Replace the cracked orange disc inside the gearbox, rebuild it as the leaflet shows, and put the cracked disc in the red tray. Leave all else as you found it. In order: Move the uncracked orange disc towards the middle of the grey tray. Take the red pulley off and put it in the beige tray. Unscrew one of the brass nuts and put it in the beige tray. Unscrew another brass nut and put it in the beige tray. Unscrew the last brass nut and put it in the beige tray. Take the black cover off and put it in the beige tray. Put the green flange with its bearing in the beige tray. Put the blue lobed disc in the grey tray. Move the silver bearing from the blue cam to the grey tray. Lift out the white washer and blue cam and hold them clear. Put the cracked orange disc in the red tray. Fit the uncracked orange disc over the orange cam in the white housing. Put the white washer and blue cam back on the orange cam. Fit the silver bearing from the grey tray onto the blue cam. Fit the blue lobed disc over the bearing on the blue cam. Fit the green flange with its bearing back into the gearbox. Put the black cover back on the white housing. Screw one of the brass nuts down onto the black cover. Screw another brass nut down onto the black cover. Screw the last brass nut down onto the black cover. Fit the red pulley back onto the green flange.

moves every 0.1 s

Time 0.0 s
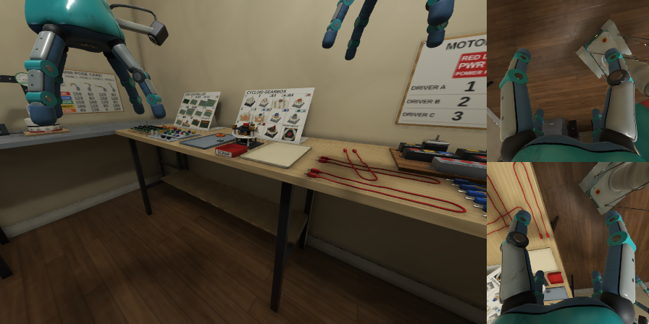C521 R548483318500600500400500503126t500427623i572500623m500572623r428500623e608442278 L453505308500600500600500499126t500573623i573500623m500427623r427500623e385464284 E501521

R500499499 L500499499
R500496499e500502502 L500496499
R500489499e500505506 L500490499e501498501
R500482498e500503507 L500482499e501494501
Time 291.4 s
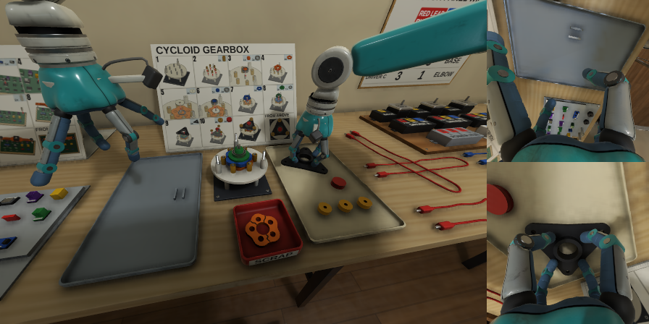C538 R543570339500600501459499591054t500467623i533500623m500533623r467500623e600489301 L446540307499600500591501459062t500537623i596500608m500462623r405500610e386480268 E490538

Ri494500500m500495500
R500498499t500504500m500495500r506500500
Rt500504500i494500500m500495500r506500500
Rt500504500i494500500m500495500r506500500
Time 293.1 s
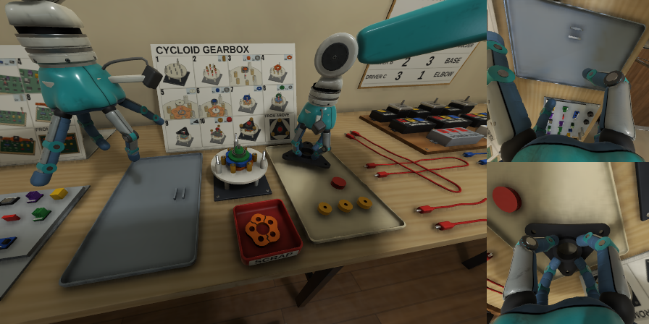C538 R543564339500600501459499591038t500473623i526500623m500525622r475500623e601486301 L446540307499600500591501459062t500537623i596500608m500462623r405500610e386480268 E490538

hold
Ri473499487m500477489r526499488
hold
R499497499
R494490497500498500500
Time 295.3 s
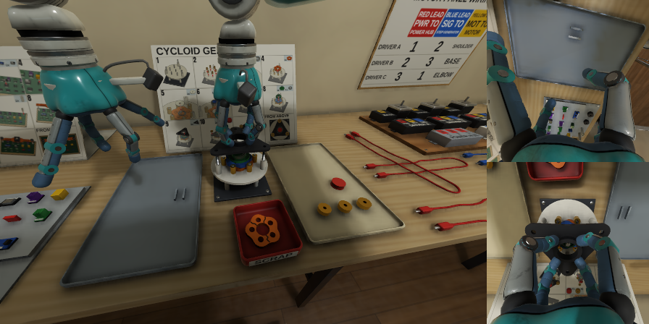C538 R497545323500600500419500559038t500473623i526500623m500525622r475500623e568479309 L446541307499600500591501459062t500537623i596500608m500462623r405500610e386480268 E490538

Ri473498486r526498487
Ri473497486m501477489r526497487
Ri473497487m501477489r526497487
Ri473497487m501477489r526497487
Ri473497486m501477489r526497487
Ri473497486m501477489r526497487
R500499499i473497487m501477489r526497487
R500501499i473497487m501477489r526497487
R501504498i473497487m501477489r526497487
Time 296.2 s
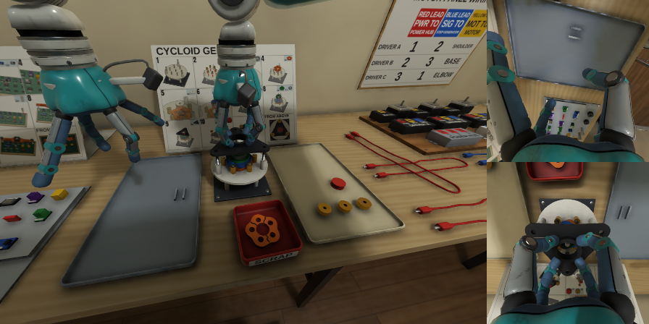C538 R497545323500600500419500559038t500473623i526500623m500525622r475500623e568479309 L446541307499600500591501459062t500537623i596500608m500462623r405500610e386480268 E490538

R501504499i473497486m501477489r526497487
R500503499i473497486m501477489r526497487
R500502499i473497487m501477489r526497487
R500501499i473497487m501477489r526497487
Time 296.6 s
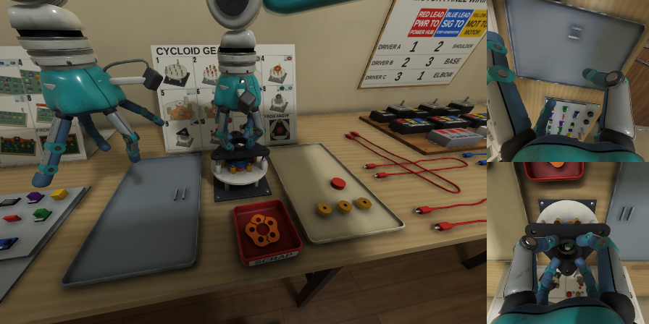C538 R497547323500600500419500559038t500473623i526500623m500525622r475500623e568480309 L446541307499600500591501459062t500537623i596500608m500462623r405500610e386480268 E490538

Ri473497487m501477489r526497487
R500499499i473497487m501477489r526497487
Ri473496487m501477489r526496487
Ri473496487m501477489r526496487
Ri473496487m501477489r526496487
Ri473496486m501477489r526496487
Ri473496486m501477489r526496487
Ri473496486m501477489r526496487
R500499499i473496487m501477489r526496487
R500502499i473496486m501477489r526496487
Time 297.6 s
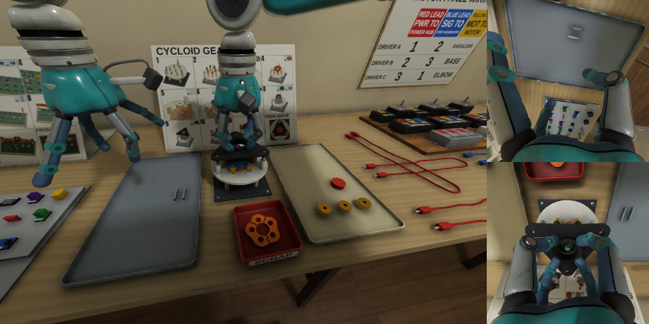C538 R497548323500600500419500559038t500473623i526500623m500525622r475500623e568481309 L446541307499600500591501459062t500537623i596500608m500462623r405500610e386480268 E490538

R500506499i473496486m501477489r526496487
R500506499i473496486m501477489r526496487
R500504499i473496486m501478489r526496487
R500503499i473496487m501478490r526496487
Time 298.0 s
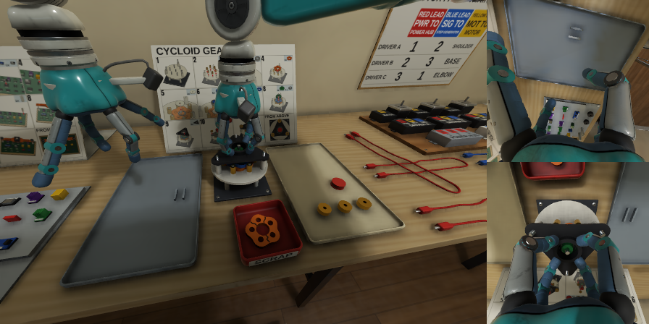C538 R497550323500600500419500559038t500473623i526500623m500525622r475500623e567482308 L446541307499600500591501459062t500537623i596500608m500462623r405500610e386480268 E490538

R500502499i473496487m501478490r526496487
Ri473496487m501478490r526496487
R500499499i473496487m501478490r526496487
Ri473496487m501478490r526496487
Ri473496487m501478490r526496487
Ri473496487m501478490r526496487
Ri473496487m501478490r526496487
Ri473496487m501478490r526496487
Ri473496487m501478490r526496487
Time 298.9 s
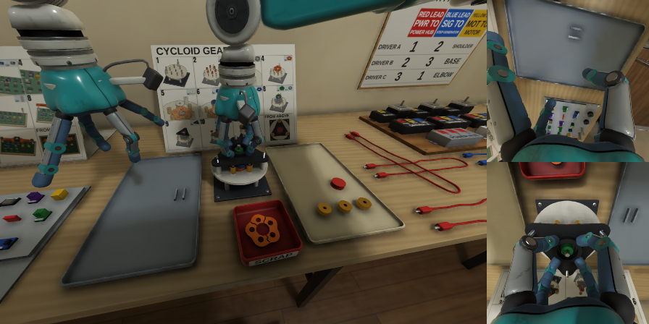C538 R497551323500600500419500559038t500473623i526500623m500525622r475500623e567483308 L446541307499600500591501459062t500537623i596500608m500462623r405500610e386480268 E490538

R500499499i473496487m501478490r526496487
R500500499i473496487m501478490r526496487
R500501499i473496487m501478490r526496488
R500501499i473496487m501478490r526496487
Ri473496487m501478490r526496487
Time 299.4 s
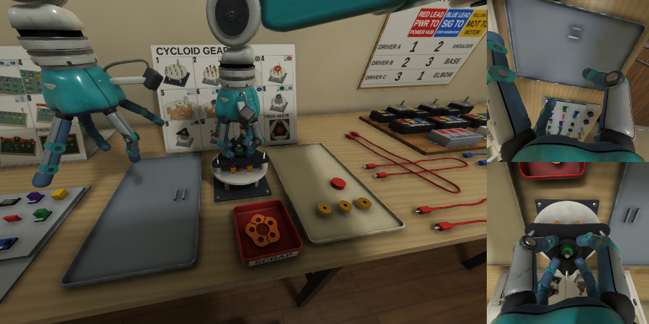C538 R497552323500600500419500559038t500473623i526500623m500525622r475500623e567483308 L446541307499600500591501459062t500537623i596500608m500462623r405500610e386480268 E490538

Ri473496487m501478490r525495487
Ri473495487m501478490r525495487
Ri474495487m501478490r525495488
Ri474495487m501478490r525495488
Rt500515493i479498491m501483493r520498491
Rt500505498i493499498m500494498r507499498
Rt500499500i501500500m500501500r499500500
Rt500498500i502500500m500502500r498500500
Rt500497500i503500500m500503500r497500500
Rt500496500i504500500m500504500r496500500
Rt500496500i506500500m500505500r494500500
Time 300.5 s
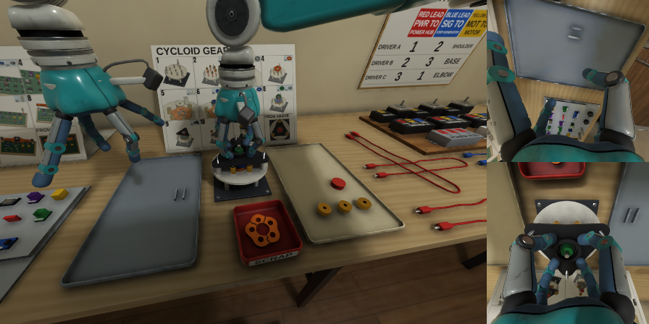C538 R497552323500600500419500559047t500468623i529500623m500529623r471500623e567483308 L446541307499600500591501459062t500537623i596500608m500462623r405500610e386480268 E490538

Rt500498500i507500500r493500500
R500498499i506500500m500503500r493500500
R500494499i505500500
R500488500i502500500
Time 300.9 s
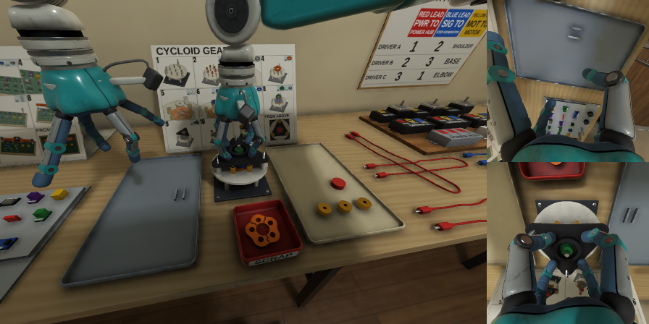C538 R497551323500600500419500559052t500467623i535500623m500532623r465500623e567483308 L446541307499600500591501459062t500537623i596500608m500462623r405500610e386480268 E490538

R501485499i499500500r501500500
R501485499
R500490499i498500500r502500500
hold
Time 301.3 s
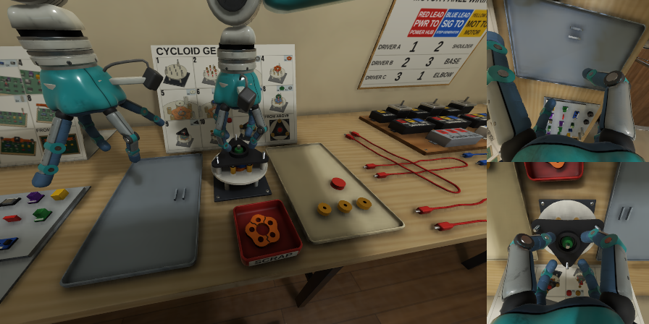C538 R497546323500600500419500559052t500467623i534500623m500533623r466500623e568480309 L446541307499600500591501459062t500537623i596500608m500462623r405500610e386480268 E490538

hold
hold
R505492496t500503500i497500500m500497500r503500500
R511487493500499500500t500510500i490500500m500491500r511500500
R522489487500497500500t500504499i493500499m500493499r506500499
